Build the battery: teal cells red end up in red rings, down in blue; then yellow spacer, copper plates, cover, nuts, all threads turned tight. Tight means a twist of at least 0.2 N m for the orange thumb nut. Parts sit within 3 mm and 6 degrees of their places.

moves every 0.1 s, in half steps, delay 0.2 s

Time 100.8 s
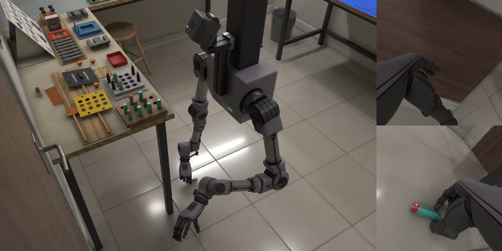C543 R485942587501600497510497401015t515526624i522567625m505544574r489540566l473538559e501819614 L488834434498578437580539546096t515512623i526395624m505394625r484394622l460398603e589815494

Rt501503500i500498500
Rt501504500i500497500
Rt500504500
Rt500504500i500497500
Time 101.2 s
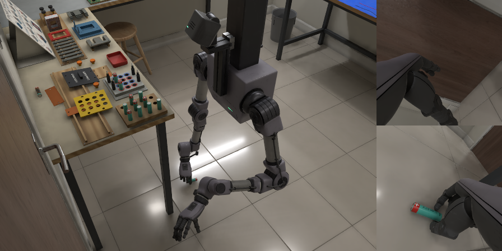C543 R485942587501600497510497401014t515526624i522566625m505544574r489540566l473538559e501819614 L488834434498578437580539546096t515512623i526395624m505394625r484394622l460398603e589815494

Rt500503500i500497500
Rt500503500i500497500
Rt500503500i500496500
Rt500501500i500499500
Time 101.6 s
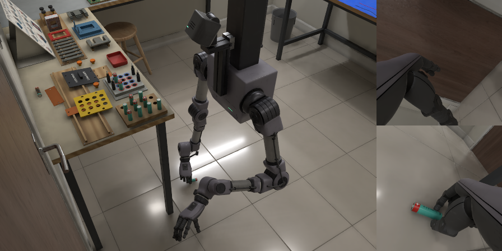C543 R485942587501600497510497401007t515531624i522563625m505544574r489540566l473538559e501819614 L488834434498578437580539546096t515512623i526395624m505394625r484394622l460398603e589815494

R500498500m500500499r500500499l500500499
R503490500m500500498
R504484502t500502499i500498499r500500498
R505480504l500500499
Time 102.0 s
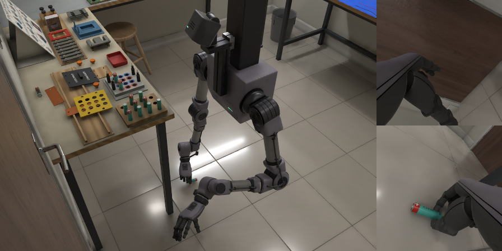C543 R485941587501600497510497401007t515532624i522562626m505544574r489540565l473538559e504819617 L488834434498578437580539546096t515512623i526395624m505394625r484394622l460398603e589815494

R505480504
R507480502i500498500
R508480501
R510480503t501502500m500500499
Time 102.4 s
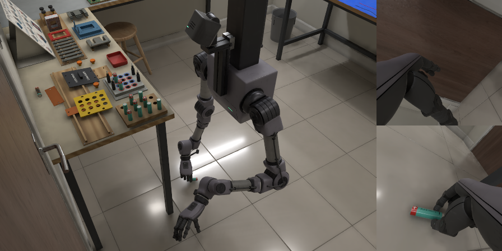C543 R487937587501600497510497401006t515532624i522562625m505544572r489540564l473538558e512819624 L488834434499578437580539546096t515512623i526395624m505394625r484394622l460398603e589815494

R512482503
R514484505
R512486503
R511486502
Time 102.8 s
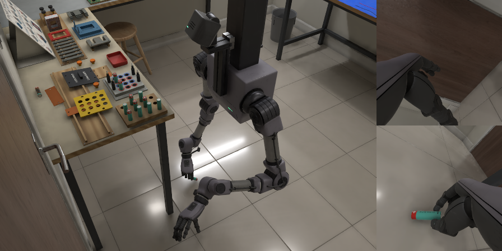C543 R489933588501600497510497401006t515532624i522562626m505544571r489540564l473538558e519817629 L488834434498578437580539546096t515512623i526395624m505394625r484394622l460398603e589815494

R510484503
R508484504
R508486504
R507488502t500501500
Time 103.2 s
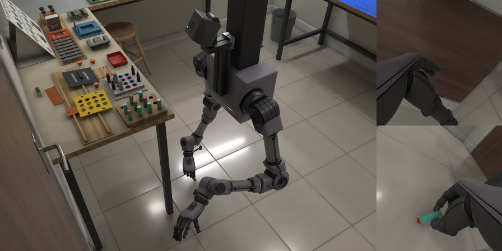C543 R491930588501600497510497401006t515532624i522562626m505544571r489540564l473538558e522816632 L488834434498578437580539546096t515512623i526395624m505394625r484394622l460398603e589815494

R506490501
Rt500501500i500498500m500500503r500500502l500500502
Rt500504500i500496500
hold
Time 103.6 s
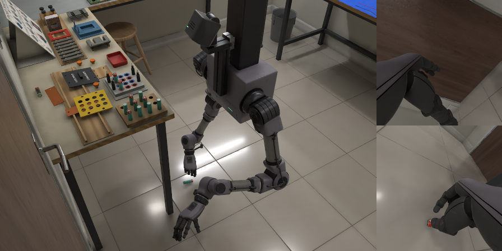C543 R493927589501600497510497401003t516534624i522560625m505544571r489540564l473538558e525815634 L488834434498578437580539546096t515512623i526395624m505394625r484394622l460398603e589815494

Rt499504500i499496500
Rt499504500i499496500
Ri500496500
R500500500500502500500t500497500i500503500
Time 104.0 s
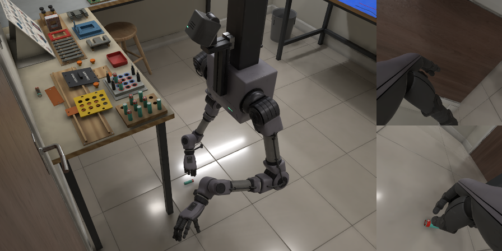C543 R493927589501600497510497401000t515538624i521556625m505544574r489540566l473538560e525815634 L488834434498578437580539546096t515512623i526395624m505394625r484394622l460398603e589815494

R497496500500508500500t501492500i501508500
R496490498500518500500t500489500i501511500
R494482495501534502500t500488500i501511500
R492476493503544500500t500488500i501511500
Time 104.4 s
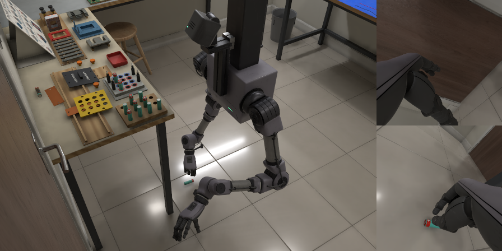C543 R492927589501600497507497400000t515537624i521557625m505544574r489540566l473538560e526815635 L488834434498578437580539546096t515512623i526395624m505394625r484394622l460398603e589815494

R495480496503538500500t500488500i501511500
R495486496501526502500t500488500i501511500
Rt500489500i501511500
Rt500489500i501511500
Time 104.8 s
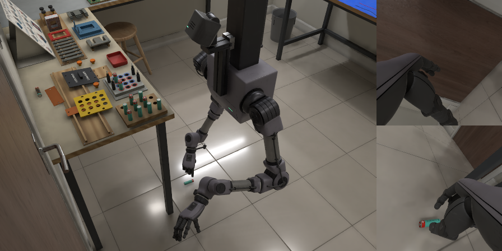C543 R491922588500600498480498402020t515522624i523571625m505544574r489540566l473538560e534812636 L488834434499578437580539546096t515512623i526395624m505394625r484394622l460398603e589815494

R499498498500500500500t500489500i501511500
Rt500491500i501508500
hold
hold
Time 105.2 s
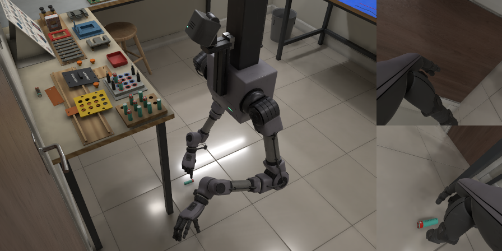C543 R490921587500600499475499403041t515509624i524585626m505544574r489540566l473538560e536812636 L488834434498578437580539546096t515512623i526395624m505394625r484394622l460398603e589815494

hold
R498504501502504499500
R501510502506514498500
R503516500512526496500
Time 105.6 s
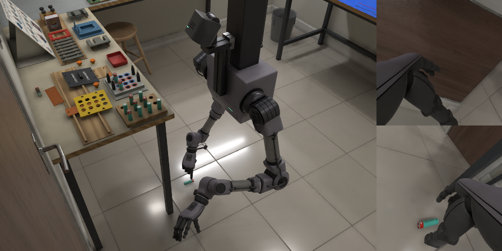C543 R490921587500600499475499403049t515503624i524589625m505544574r489540566l473538560e536812636 L488834434499578437580539546096t515512623i526395624m505394625r484394622l460398603e589815494

R504520499516536495500
R500520497518548497500
R496518495517556502500
R491512492515560506500e518502467
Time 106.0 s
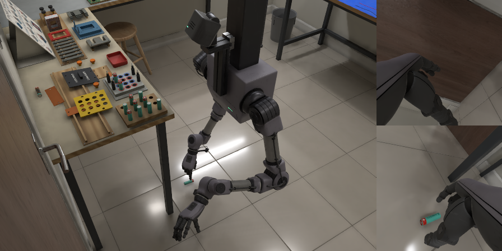C543 R491925588504600508454509412049t515503624i524589625m505544574r489540566l473538560e538812632 L488834434499578437580539546096t515512623i526395624m505394625r484394622l460398603e589815494

R489504488510562513500e516502468
R486496485503560518500
R486490485500552520500
R488486484497540520500
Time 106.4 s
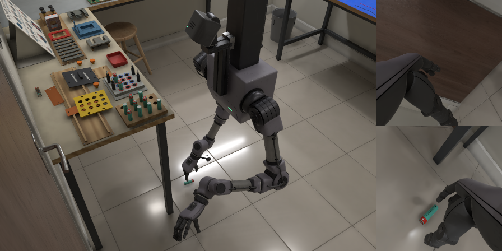C543 R489927586503599515419511442049t515503624i524589625m505544574r489540566l473538560e542813625 L488834434499578437580539546096t515512623i526395624m505394625r484394622l460398603e589815494

R490486487495530516500
R492490493497518510500
hold
R498500501498500501500
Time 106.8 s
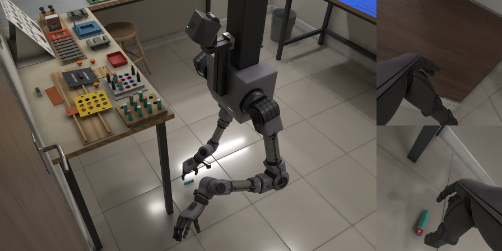C543 R486925583495599513406499465049t515503624i524589625m505544574r489540566l473538560e544812621 L488834434499578437580539546096t515512623i526395624m505394625r484394622l460398603e589815494

R500500500
hold
hold
R500500500
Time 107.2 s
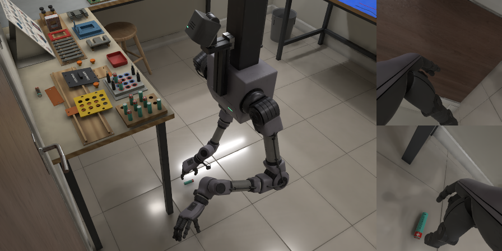C543 R486924583493599512405497468049t515503624i524589625m505544574r489540566l473538560e544812621 L488834434498578437580539546096t515512623i526395624m505394625r484394622l460398603e589815494

R498504501
R498516504
R498528504
R498538507502500499500
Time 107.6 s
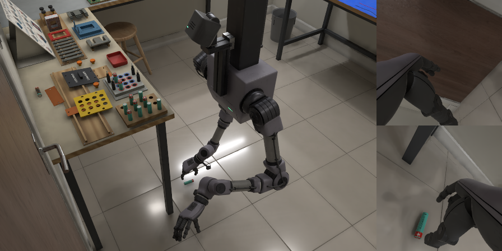C543 R486924583493599512405497468049t515503624i524589625m505544574r489540566l473538560e543813621 L488834434499578437580539546096t515512623i526395624m505394625r484394622l460398603e589815493

R498542507
R496542505
R498536504
R498532504
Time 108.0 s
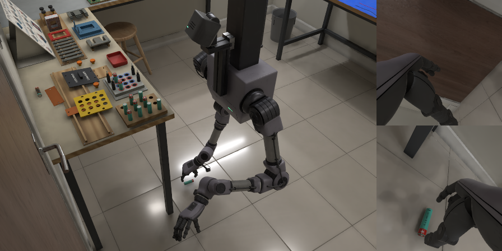C543 R485933584493599513405498468049t515503624i524589625m505544574r489540566l473538560e533817619 L488834434499578437580539546096t515512623i526395624m505394625r484394622l460398603e589815494

R498526504
R500522503
R498516501
hold
